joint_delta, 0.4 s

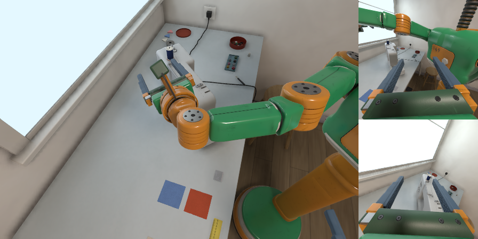R joints 105 -21 109 37 -4 79 75, 471 -372 487, -4 -97 -25, -99 0 16, 80. L joints 54 50 -38 93 -28 90 -56, 282 65 453, -44 -89 -9, -89 42 20, 80. Torso joints 874. Camera 558 3 810, -19 -55 -81, -92 40 -5

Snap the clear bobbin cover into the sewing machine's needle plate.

R428479464556442346472500
